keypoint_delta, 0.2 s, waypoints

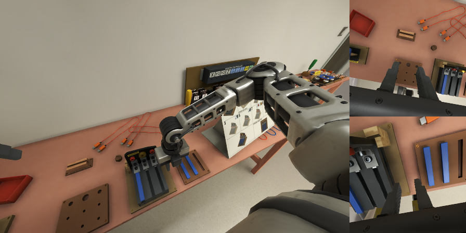R -10 452 232, -1 100 0, 91 0 41, 27. L -370 226 131, -15 92 35, 91 0 41, 34. Base. Camera 537, 0 64 77, 100 0 0

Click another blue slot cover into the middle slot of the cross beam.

R550513526501501500501500500 L500500500500501500500501500 B500500500
